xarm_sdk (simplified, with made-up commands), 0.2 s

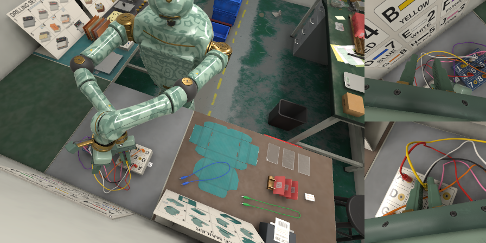R 664 13 82, 52 35 -78, 58 -82 1, 11. L 739 -25 259, 51 -25 -82, -70 -67 -23, 30. Base. Camera 761 273 875, -44 -11 -89, -36 93 6
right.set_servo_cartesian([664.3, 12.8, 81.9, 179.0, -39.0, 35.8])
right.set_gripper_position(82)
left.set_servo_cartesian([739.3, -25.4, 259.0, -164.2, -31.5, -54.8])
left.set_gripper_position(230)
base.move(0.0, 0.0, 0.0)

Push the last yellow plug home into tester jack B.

right.set_servo_cartesian([664.0, 13.5, 73.2, 179.1, -38.4, 35.8])
right.set_gripper_position(3)
left.set_servo_cartesian([732.1, -20.6, 277.3, -164.3, -31.5, -54.8])
base.move(0.0, 0.2, 0.0)
